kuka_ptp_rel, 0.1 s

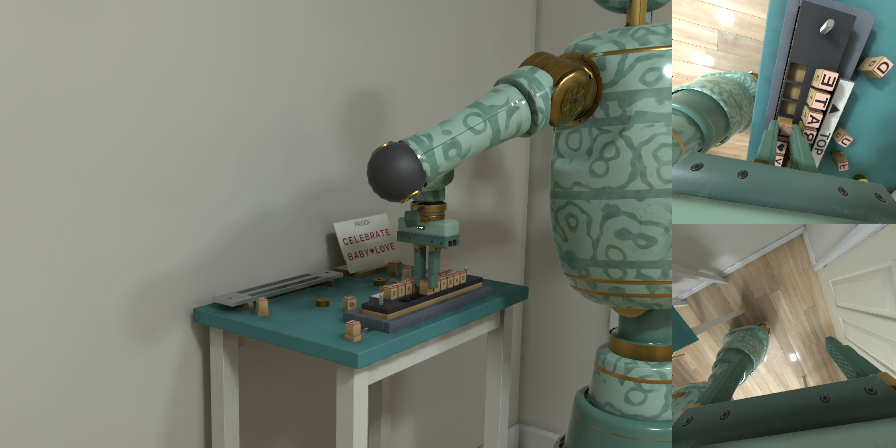R joints 42 88 -10 115 162 -151 90, 339 -457 342, 0 0 -100, 0 -100 0, 110. L joints 26 67 -49 135 89 -106 15, 292 285 63, 0 0 -100, 98 20 0, 17. Torso joints 347. Base. Camera -804 1380 438, 77 -61 -17, -62 -78 1

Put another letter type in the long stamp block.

L: GRIP(0.0)
